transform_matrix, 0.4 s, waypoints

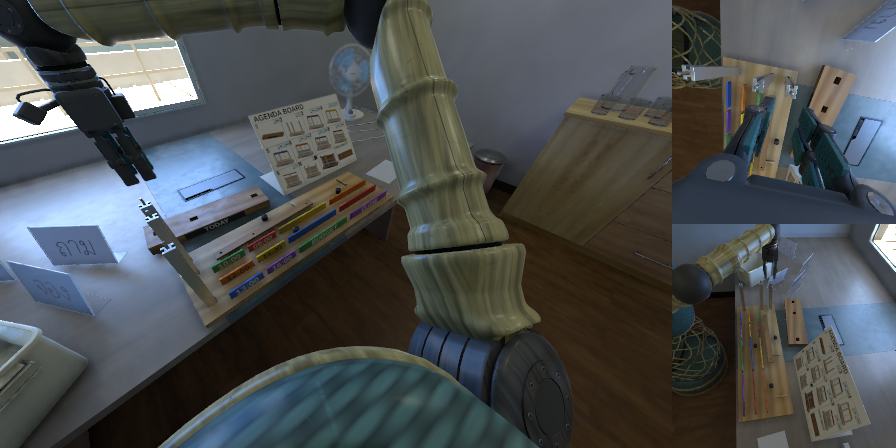R 686 39 308, -1 0 -100, 100 1 -1, 34. Camera 117 -49 544, 58 -43 -69, -59 -81 0
matrix: -0.011 1.000 -0.005 0.686 1.000 0.011 -0.004 0.039 -0.004 -0.005 -1.000 0.308; gripper: 0.034

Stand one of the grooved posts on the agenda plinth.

matrix: -0.115 0.993 -0.002 0.690 0.993 0.115 0.006 0.064 0.006 -0.002 -1.000 0.275
